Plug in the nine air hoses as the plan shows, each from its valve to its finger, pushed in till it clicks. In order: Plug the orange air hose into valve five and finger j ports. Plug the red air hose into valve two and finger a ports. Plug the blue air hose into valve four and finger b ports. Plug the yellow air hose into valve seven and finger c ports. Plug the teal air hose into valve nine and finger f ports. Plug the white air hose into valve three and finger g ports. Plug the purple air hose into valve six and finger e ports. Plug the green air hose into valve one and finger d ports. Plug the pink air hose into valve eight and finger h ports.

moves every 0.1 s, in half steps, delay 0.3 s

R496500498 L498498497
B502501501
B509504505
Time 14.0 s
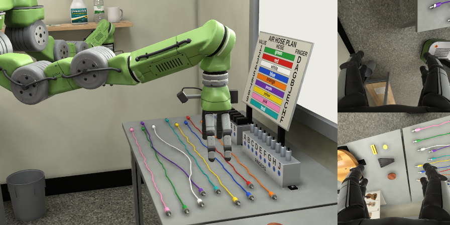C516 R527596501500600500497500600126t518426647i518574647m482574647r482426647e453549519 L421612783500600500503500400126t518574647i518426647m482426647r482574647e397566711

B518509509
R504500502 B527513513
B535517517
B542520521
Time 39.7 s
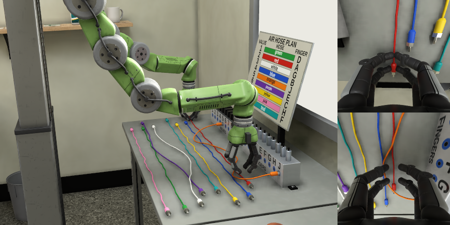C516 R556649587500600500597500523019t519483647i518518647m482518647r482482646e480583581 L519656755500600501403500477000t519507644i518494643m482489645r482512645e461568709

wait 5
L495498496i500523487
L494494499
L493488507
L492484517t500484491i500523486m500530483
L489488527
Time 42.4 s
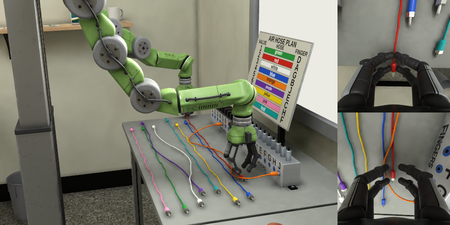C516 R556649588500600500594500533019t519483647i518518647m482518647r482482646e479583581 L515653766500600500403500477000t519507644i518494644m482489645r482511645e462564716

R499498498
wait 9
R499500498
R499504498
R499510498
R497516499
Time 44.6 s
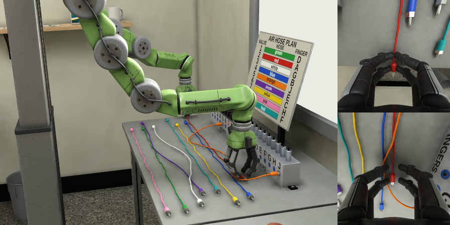C516 R556653588500600500594500535019t519483647i518518647m482518647r482482646e479583581 L515653766500600500403500477000t519507644i518494643m482489645r482511645e462564716

R500506500r500500501
R500510500
R499512498
R499508498
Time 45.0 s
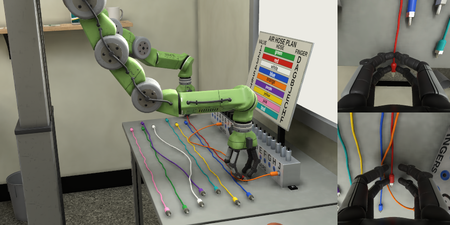C516 R557654588500600500594500535019t519483647i518518647m482518647r482482646e480583581 L515653766500600500403500477000t519507644i518494643m482489645r482511645e462564716

R496510498
Rt500505500i500495500m500495500r500506500
hold
Rt500505500m500495500
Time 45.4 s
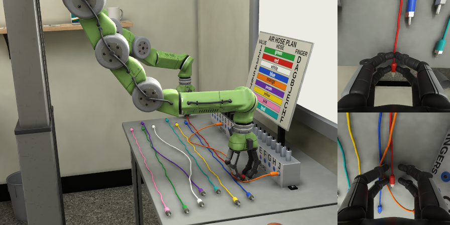C516 R557655588500600500594500534019t519483647i518517647m482518647r482481647e481582581 L514653766500600500403500477000t519507644i518494643m482489645r482511645e462564716

Rt500504500i500496500m500495500r500505500 L501496497
Rt500508497i500489496m500489496r500511496
Rt500516493i500478489m500477489r500524489
Rt500520489i500471483m500469482r500532482
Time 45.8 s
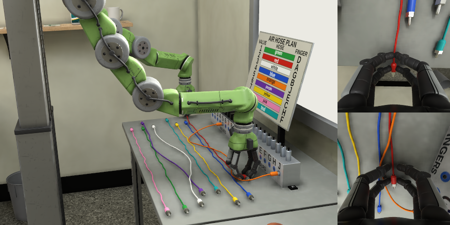C516 R557655589500600500594500535010t519487647i518513646m482514647r482486647e481582581 L514653766500600500403500477000t519507644i518494643m482489645r482511645e462563716

Rt500515493i500479489m500474487r500526487
Rt500512494i500482491m500476489r500524489
Ri500484491m500477489r500523489
Rt500511495i500484492m500478490r500522490
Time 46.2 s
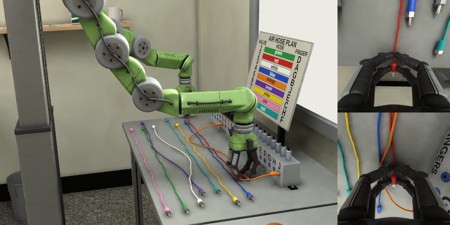C516 R557655589500600499594500535000t519493645i518506644m482511646r482488646e481582581 L515653766500600500403500477000t519507644i518494643m482489645r482511645e462564716

Rt500510495i500485492m500479490r500521490
Rt500509495i500486493m500480491r500520491
Rt500509496m500481492r500519492
Rt500508496i500488494r500518492
Rm500482492
Rm500482493r500517493
Rt500507496i500489494m500483493
hold
Rt500507497i500489495
Rt500509496i500487494m500481492r500519492
Rt500510495i500485493m500479491r500521491
Ri500486493m500480491r500520491
Rt500509496i500487493m500481492r500519492
Rt500508496i500488494m500482492r500518492
Ri500489494m500483493r500517493
hold
Rt500507497i500490495
Rr500516494
Rm500484494
hold
Ri500491495
Rt500506497m500485494r500515494
Ri500491496
Rr500514495
hold
Rr500515494
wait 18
R499500498500500500500
hold
hold
Rm500485494r500515494
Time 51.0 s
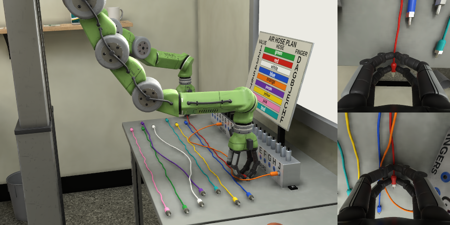C516 R557655589500600499594500535000t519494645i518506645m482512646r482488646e481582581 L515653766500600500403500477000t519507644i518495643m482489645r482511645e462564716

R499498498
hold
hold
hold
hold
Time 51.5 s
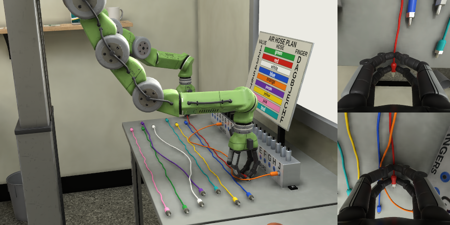C516 R557655589500600499594500535000t519494645i518506645m482512646r482488646e481583581 L515653766500600500403500477000t519507644i518495643m482489645r482511645e462564716

Rt500505498i500493497m500486495r500513495
Rt500499500i500499499m500493497r500507497
Rt500492501i500508501m500502499r500498499
Rt500490501i500511502m500506500r500495500
Rt500490501i500512502m500506500r500494500
Rt500495501i500507501r500495501
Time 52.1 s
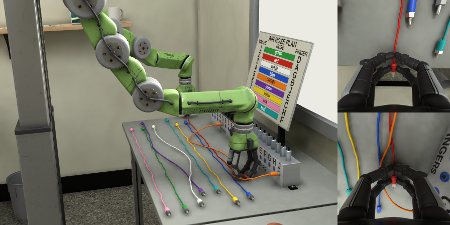C516 R557655589500600499594500535000t519493645i518506645m482512646r482488646e481582581 L515653766500600500403500477000t519507644i518495643m482489645r482511645e462564716

Rr500498501
Rm500500501
Rm500499500
R500502500m500499500
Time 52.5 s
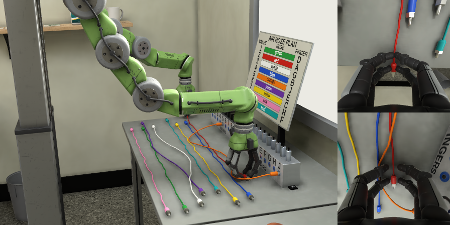C516 R557655589500600499594500535019t519482646i518517646m482518646r482483646e481582581 L515653766500600500403500477000t519507644i518495643m482489645r482511645e462564716

R500504500
R499508498r500501500
R497510499
Rt500503500i500498500m500498500r500503500
Rt500505500i500496500m500495500r500505500
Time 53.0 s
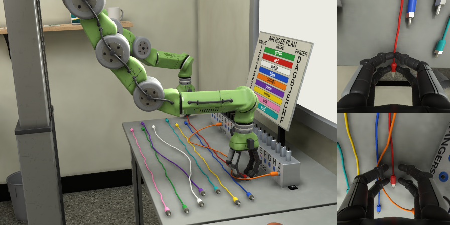C516 R558655589500600499594500535020t519482647i518518646m482518647r482482647e481582581 L515653766500600500403500477000t519507644i518495643m482489645r482511645e462564716

Rr500505500
Rt500505500i500496500m500495500r500505500
Rt500505500i500496500m500496500r500504500
R496510498t500502499i500497499m500496499r500504499
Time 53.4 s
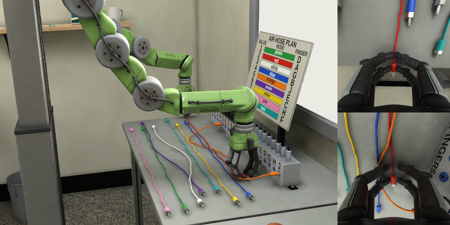C516 R558655589500600499594500535016t519484647i518516646m482515647r482485647e482582581 L514653766500600500403500477000t519507644i518495643m482489645r482511645e462563716

Rt500509496i500486494m500484493r500516493
R496510498501500502500t500516491i500476487m500473486r500527486
Rt500518490i500474484m500469482r500531482
Rt500517491i500477486m500469483r500531483
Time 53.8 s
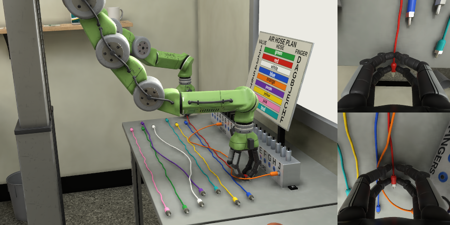C516 R558655589501600499594500535007t519489646i518512646m482513647r482487647e482582581 L514653766500600500403500477000t519507644i518495643m482489645r482511645e462563716

hold
hold
hold
hold
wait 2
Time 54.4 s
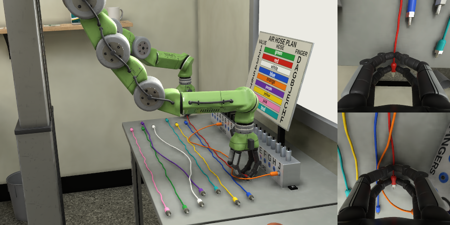C516 R558655589500600499594500535000t519493644i518506643m482511645r482488645e482582581 L515653766500600500403500477000t519507644i518495643m482489645r482511645e462564716

R496498498 L499488498
R494486499 L498476497500502500500
R495462503502494499500i500477487 L500460493500508500500
R495442511502484499500 L501446487500518500500
R495432525500470500500 L504440478500532500500
R493428539501458502500r500531483 L509446467500544500500
R492426552501454502500 L515458458500550500500
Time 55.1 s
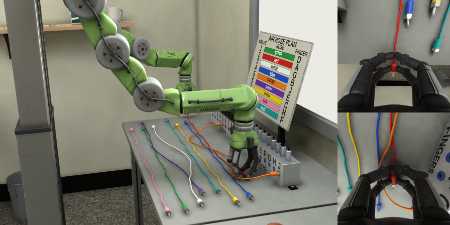C516 R558652589500600500593500536000t519493644i518506643m482511646r482488646e480583581 L515649766500600500402500480000t519507644i518495643m482489645r482511645e461565715

R490430560499452503500 L518470452499552503500
R490440563498452501500 L520478448499552503500
R491452564500452500500 L520484448498552501500
R490472563501452502500 L518490449500552500500
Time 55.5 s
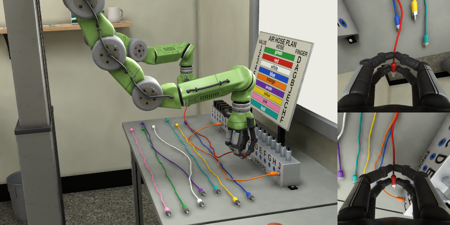C516 R556637597501600500580499560000t519493644i518506643m482511646r482488646e480582584 L517638760501600501400500509000t519507644i518494643m482489645r482511645e459566709

R490486563501452502500 L518494449500552500500
R488496564500452500500 L517498447498552501500
R488504564500454500500 L517500447498550501500
R488522564500454500500 L518508449499550498500
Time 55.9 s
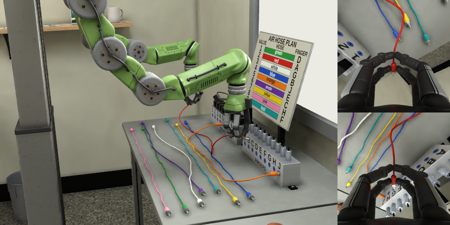C516 R555628611501600500555500584000t519493644i518506643m482511646r482488646e481579589 L522635750500600501411499546000t519507644i518494643m482489645r482511645e459566704

R490540563500454500500 L518516449499552498500
R490554560503452501500 L519524450500552500500
R494560555503454501500 L518528456500550500500
R499554544502458499500 L520532465500546500500
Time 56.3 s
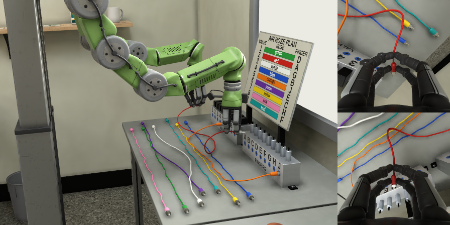C516 R552629625500600499523501597000t519493644i518506643m482511646r482488646e482578595 L526635739500600501434499575000t519507644i518495643m482489645r482511645e459567699

R504542534502464499500 L519532475499540498500
R506532520503476498500 L515528487499526498500
R508524509503488498500 L510520493
R506512501 L506510498502502499500
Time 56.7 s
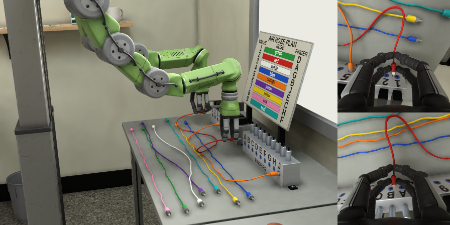C516 R551641637499600499489501599000t519493644i518505643m482511646r482488646e484576601 L530642730500600500466499594000t519507644i518495643m482489645r482511645e462568695

R503504498 L503504498
hold
hold
hold
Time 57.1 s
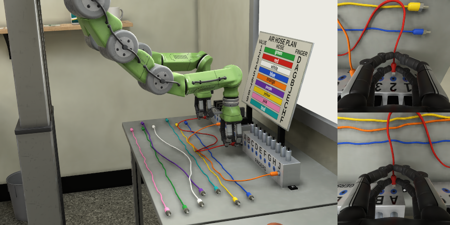C516 R553647640500600500477500597000t519493644i518505643m482511646r482488646e486574603 L533647728500600500478500597000t519507644i518495643m482489645r482511645e465567696

R502498499499500498500 L498498501
R502496499 L500498500
R503496501 L503498501
R504496499 L503498501
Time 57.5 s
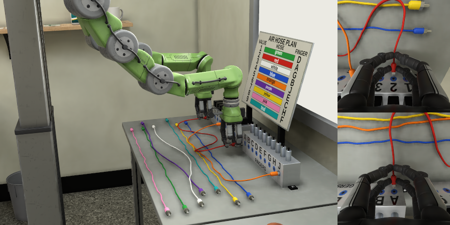C516 R554647640500600501478500597000t519493644i518505643m482511646r482488646e486574602 L534647728500600500478500597000t519507644i518495643m482489645r482511645e465567696

R506498498 L504496499
R506498498 L504498499
R506498501 L504498499
R507498500 L506496501
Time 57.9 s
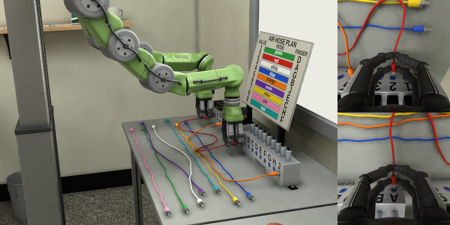C516 R555647640501600500478500597000t519493644i518505643m482511646r482488646e487574603 L534647729500600500478500597000t519507644i518495643m482489645r482511645e466567696

R507498500 L507496500
R507496500 L509496499
R510496500 L510496500
R513496501 L513496501
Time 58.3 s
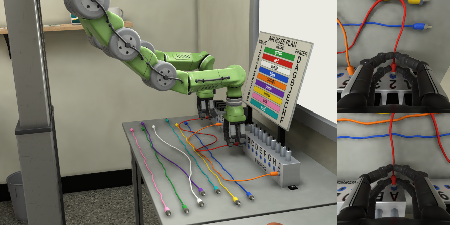C516 R557647640500600500478500597000t519493644i518505643m482511646r482488646e489572604 L536647729500600500478500597000t519507644i518494644m482489645r482511645e467566697

R518496502 L516496501
R519496504 L517496503
R519496504 L518496505
R521494503 L521494505
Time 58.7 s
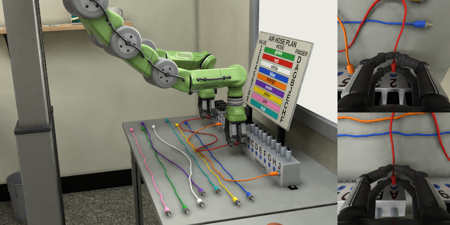C516 R558647641500600500478500597000t519493644i518505643m482511646r482488646e491570605 L537647729500600500478500597000t519507644i518494643m482489645r482511645e470564698

R525492505 L523492506
R529492504 L528492505
R528494505 L528492505
Lr500470483
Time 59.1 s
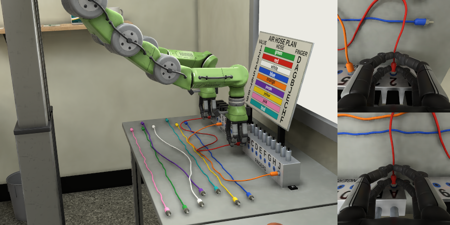C516 R559647641499600500478500598000t519493644i518505643m482511646r482488646e493567606 L538647730499600500477500597000t519507644i518495643m482489645r482511645e473562699

R519492504 L518492505
R516492501 L514494503
R513494501 L508494502
R507494500m500469482 L506494501
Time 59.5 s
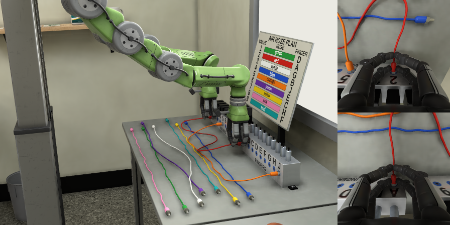C516 R560647641499600500478500598000t519493644i518505643m482511646r482488646e495565607 L539647730499600500477500597000t519507644i518495643m482489645r482511645e474560700

R504494499 L503494501
hold
hold
R504494499m500470483 L503494501i500522487m500530484r500470484
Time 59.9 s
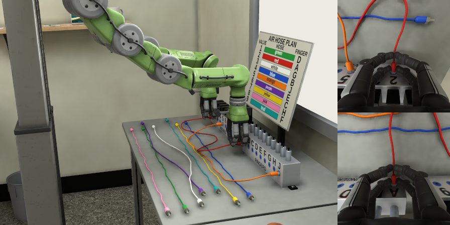C516 R559647641499600500478500598000t519493644i518505643m482511646r482488646e494567606 L539647730499600500477500597000t519507644i518495643m482489645r482511645e473562699

R503494498t500511495i500485492m500477489r500523489 L502494499t500490495i500515492m500522489r500478489
R502494499t500499500i500500499m500493497r500507497 L499494498t500501500i500500499m500507497r500493497
R501490497t500491502i500511503m500505500r500496500 L499492498t500509503i500489503m500495501r500505501
R499486498t500489502i500512503m500507500r500494500 L496486498t500511503i500488503m500494501r500506501
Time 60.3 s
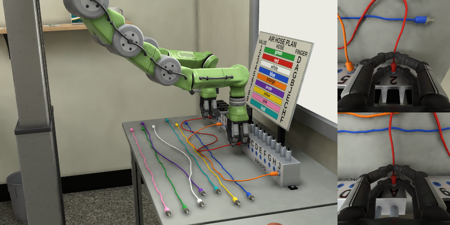C516 R559647641500600500478500597000t519493644i518505643m482511646r482488646e493568606 L539647730500600500478500597000t519507644i518494644m482489646r482511646e472563699

R496480498t500490502i500512503m500507500r500494500 L493478497t499510502i500488503m500494501r500507501
R487474492500502500500t500496501i500506502m500504501r500496501e499504498 L488472496t499504500i500494501r500504500e493492497
R485466486500506500500i500502500e486514490 L485466496500494500500i500498500m500499500r500501500
R485474471500520500500t500501500 L479474497500480500500t500499500
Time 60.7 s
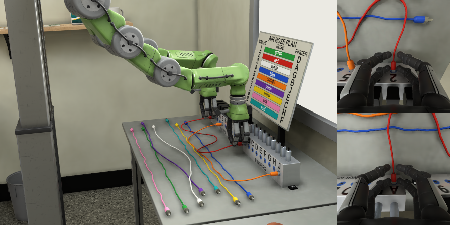C516 R560645641500600500478500597015t519484646i518515646m482516646r482485646e492569605 L539645730500600501478499597014t519516647i518485646m482484646r482515646e471563698

R486488454500532500500i500499500m500499500 L474486501498468501500i500501500
R491494434500542500500 L475492505500458500500
R494498414500548500500 L474498508500452500500
R497500400501550502500 L471500510500450500500
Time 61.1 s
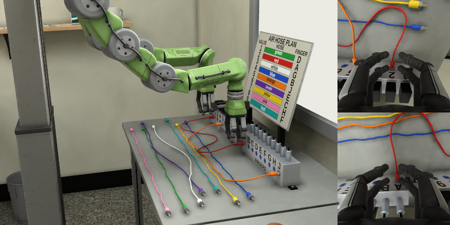C516 R557640637501600500487500599020t519482647i518518646m482518647r482482647e488573602 L536640730501600500468500595020t518518646i518482646m482482647r482518647e467564697

R498500395499550503500 L469498511500450500500
R497500393498550501500 L469498511500450500500
R495498394498550501500 L470498513500452500500
R497498393498550501500 L470500513498452501500
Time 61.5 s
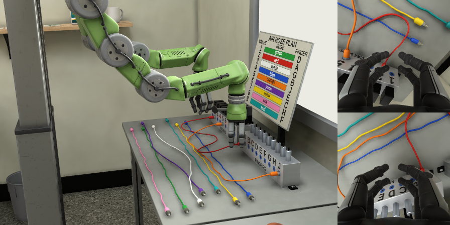C516 R557640619501600501522499597019t519482647i518518647m482518647r482482647e483578594 L530640732501600500438500578019t518518647i518482647m482482647r482518647e462567696

R498498395498550501500 L470498513498450501500
R498500395498550501500 L472498512500450500500
R498500395499550498500 L470500513500450500500
R495502394499550498500 L469502511500452500500
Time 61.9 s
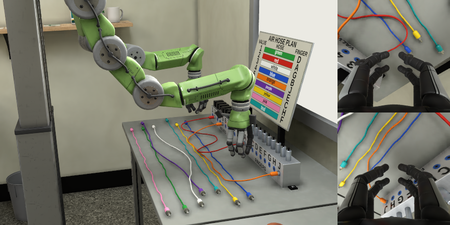C516 R556639596500600500556500583019t519482647i518518647m482518647r482482647e480581585 L524640735500600500414500551019t518518647i518483647m482482647r482518647e457570696

R496506396498550501500 L469506511500452500500
R498514405498550501500 L472516512501450502500
R498526416498548501500 L476526511501452502500
R499534438498540501500 L483532507500460500500
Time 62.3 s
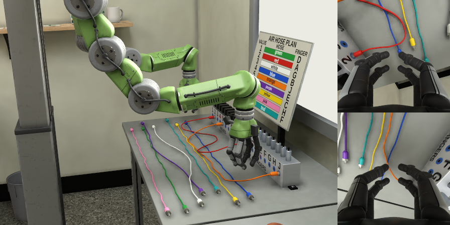C516 R556640574500600500583500556019t519482647i518518647m482518647r482482647e478583577 L518640738500600500401500516019t518518647i518483647m482482647r482518647e453572696

R499532457499532498500 L486532505500468500500
R495524479499518498500 L492524503500480500500
R497514492 L497516502
R497506499
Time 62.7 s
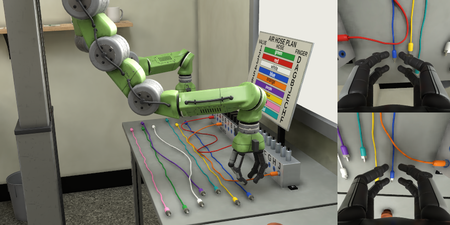C516 R556646558499600500596501527019t519482647i518518647m482518647r482482647e480582571 L514646740500600500401500484019t518518647i518483647m482482647r482518647e450575696

hold
R498498501500500500500 L497498499
hold
hold
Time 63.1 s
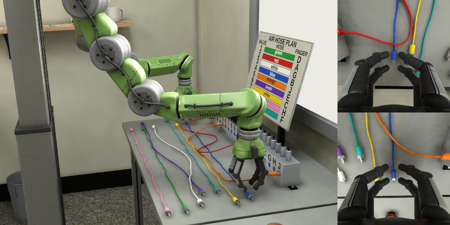C516 R556649556499600500598501522019t519482647i518518647m482518647r482482647e480582570 L513649740500600500403500478019t518518647i518483647m482482647r482518647e450576697

R497500499 L499504498
R496502501 L499510498
R496504501 L498518497502500499500
R498504501501500497500 L498522497
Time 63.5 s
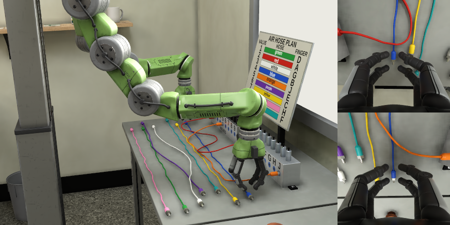C516 R556649556499600500598501522019t519482647i518518647m482518647r482482647e480582570 L513649740500600500402500478019t518518647i518483647m482482647r482518647e450576696

R498504501 L499520498
R497506499 L500512500
R497506499 L497508499
R497506499
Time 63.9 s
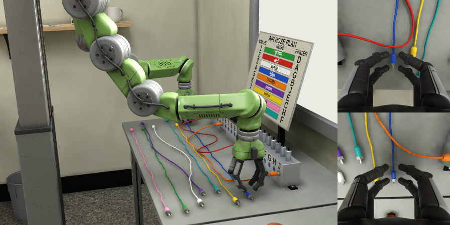C516 R556650556500600500598500522019t519482647i518518647m482518647r482482647e480582570 L513653740500600501402500478019t518518647i518483647m482482647r482518647e450577696

R497506499 L498500497
R499504498 L500498493
R500504500 L502498489
R498506501 L501498487
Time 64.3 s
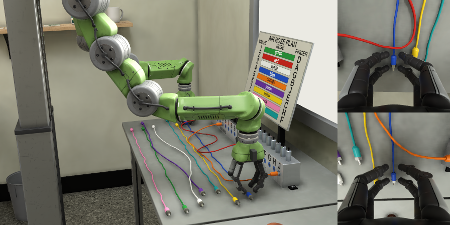C516 R556652556500600500598500522019t519482647i518518647m482518647r482482647e479583570 L513655740500600501402500478019t518518647i518483647m482482647r482518647e451577696

R498506501 L501498484
R497506499 L501498484
R497508499500500500500 L501500487
R497510499 L499500491
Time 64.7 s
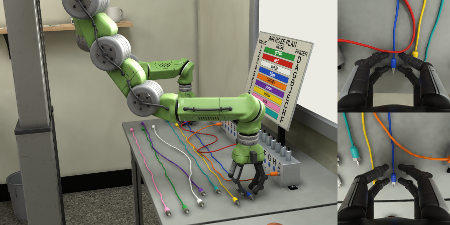C516 R556653556500600500598500522019t519482647i518518647m482518647r482482647e480582570 L514655737500600501402500478019t518518647i518483647m482482647r482518647e450578695

R500508500 L499502496
R500506500 L499504498
R497508499r500501500 L498506501
Ri500501500 L497508499
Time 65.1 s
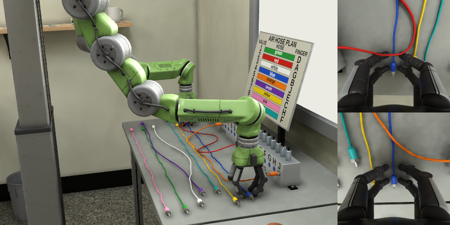C516 R556655556500600500598500522019t519482647i518517647m482517647r482482647e480582570 L514655735500600501402500478019t518518647i518483647m482482647r482518647e450578694

hold
Rt499500500i500501500
Rt499505500i500495500m500495500r500505500 Lt500495500i500505500m500505500r500495500
hold
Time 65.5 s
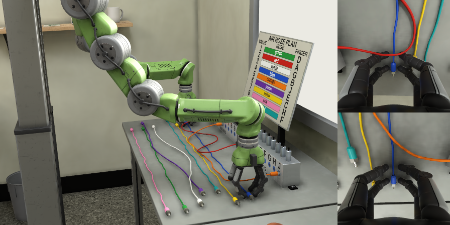C516 R556655556500600500598500521019t519482647i518517646m482517647r482482646e481582570 L514655735500600501402501478019t518518647i518483646m482482647r482518646e450578694

Rt500505500 Lm500505500
Rt500504500i500496500m500496500r500505500 Lt500495500i500504500m500505500r500496500
Rt500507497i500490496m500489496r500511496 Lt500492496i500511495m500512495r500488495
Rt500514493i500479489m500478489r500522489 Lt500484493i500523489m500524489r500476489
Rt500519489i500473483m500470482r500530482 Lt500479489i500530483m500532482r500467482
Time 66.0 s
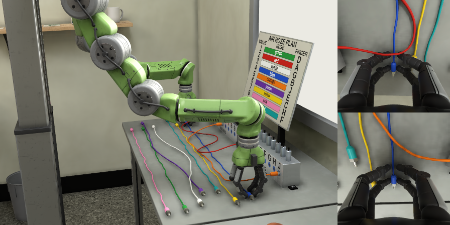C516 R556655556500600500598500522010t518487646i518513646m482514647r482486646e481582570 L514655735500600500402500478011t518514647i518487646m482486647r482514647e450578694

Rt500518491i500474485m500469483r500531483 Lt500482491i500525485
R494506502m500469483 L496506498r500469483
Lt500483491
Lt500484491i500523486m500530484r500471484
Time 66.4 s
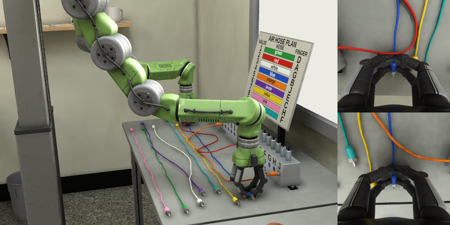C516 R556655556501600500598500522000t518493644i518506644m482511645r482488645e481582570 L515655735500600501402501478000t518507644i518494644m482489646r482511646e450578694

Ri500476485r500529484 Lt500485492i500523487m500529485r500472485
Rt500516491i500477486m500471485r500528485 Li500522487m500528485
R496500501t500517490i500475485m500470483r500530484 L497502499t500483491i500524485m500530483r500470483
R496492501 L496492498i500525485m500531483
R496474505501496502500m500469483 L498474497498504501500r500469483
R496450512500488500500r500530483e501500502 L501450497499512498500e499484498
R495436525500478500500 L504438492499524498500
R494432541500466500500 L507436485500534500500m500531482
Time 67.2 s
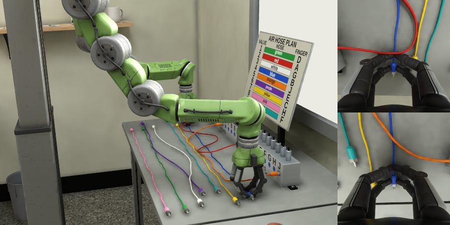C516 R556655556500600500598500522000t518493645i518506644m482511645r482489646e480582570 L515655735500600501402500478000t518507645i518494644m482489646r482511646e450578694

R496434558500458500500 L513444479501542502500
R498438574501454502500 L519458475499546503500
R496442583501454502500 L522470473498546501500
R496446585501454502500 L522476473500546500500
